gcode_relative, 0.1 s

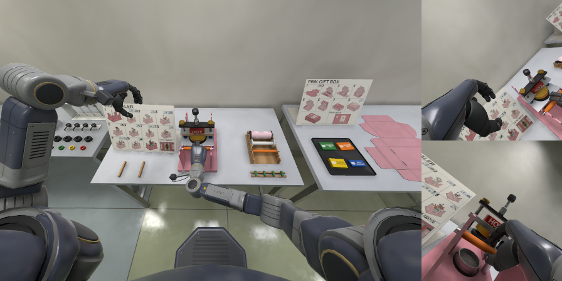R 538 76 882, 74 0 -67, 67 -2 74, 19, tips 15 30 124, 24 64 126, 7 64 125, -10 43 56, -22 42 51. L 502 272 1191, 25 -7 -97, -93 25 -26, 44, tips 15 -17 124, 24 -76 125, 6 -76 125, -10 -40 66, -21 -40 59. Base. Head 0 52. Camera 109 2 1509, 61 0 -79, 0 -100 0

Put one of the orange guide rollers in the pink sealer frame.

T1 G91 G1 X-6.1 Y0.2 Z20.3 A0.0 B0.0 C0.0 S40.1
T1 M100 (thumb) -0.1 -6.0 0.0
T1 M100 (index) 0.0 4.9 -0.1
T1 M100 (middle) -0.1 5.9 -0.5
T1 M100 (ring) 0.0 1.0 2.0
T1 M100 (little) -0.7 -0.2 2.2
